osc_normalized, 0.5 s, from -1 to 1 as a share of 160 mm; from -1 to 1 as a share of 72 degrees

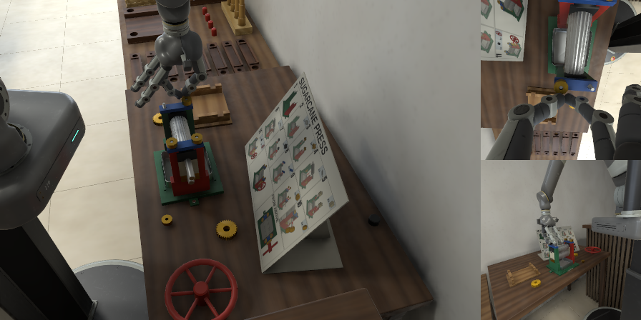R 311 399 218, -1 3 -100, -94 -35 0, 0, tips 0 -4 172, 30 119 162, 0 15 178, -30 124 158. Base. Camera 532 -427 845, -6 68 -73, 100 9 0

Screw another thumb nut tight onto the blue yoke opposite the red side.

[-0.047, 0.094, 0.037, 0.020, 0.006, 0.008, 1.00, 0.000, 0.012, -0.007, 0.000, 0.000, 0.000, 0.000, -0.022, -0.008, 0.000, 0.000, 0.000, 0.000, 0.000, -0.003]
